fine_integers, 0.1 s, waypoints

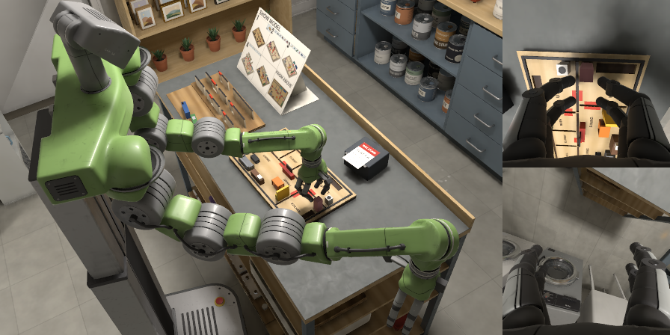R 624 -467 298, 0 0 -100, 76 64 0, 126, tips 18 -74 147, 18 74 147, -18 74 147, -18 -74 147. L 558 79 88, 3 -1 -100, -94 -33 -3, 32, tips 18 24 146, 18 -24 146, -18 -24 146, -18 24 146. Base. Camera 244 -926 1353, 8 68 -73, 97 -21 -10
62409,-46657,29764,-13246,-28472,-65,12610,1842,-7383,14668,1842,7365,14673,-1842,7365,14673,-1842,-7365,14673,55818,7893,8831,-25542,18089,-487,3236,1822,2398,14639,1842,-2438,14647,-1842,-2436,14621,-1842,2428,14648,0,0,0

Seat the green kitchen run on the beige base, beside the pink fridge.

62378,-46564,29806,-13146,-28565,5,12610,1842,-7381,14669,1842,7362,14675,-1842,7362,14674,-1842,-7362,14675,52137,16165,10991,-25542,18160,-374,3259,1821,2400,14635,1842,-2508,14668,-1842,-2536,14626,-1842,2454,14653,-2,-10,-2
